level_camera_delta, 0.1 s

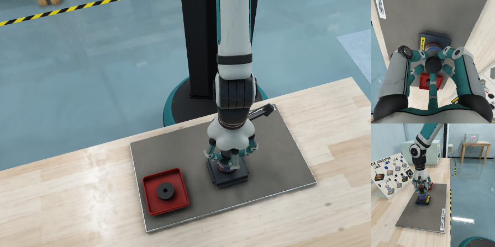R 53 714 363, -1 100 0, -48 -1 -88, 45, tips 0 -31 146, 30 -9 146, 18 25 146, -17 24 146, -29 -9 146. Camera 833, -7 84 53, 100 8 0

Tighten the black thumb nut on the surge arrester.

R500500500500447500499t500500500i500500500m500500500r501500500l501500500
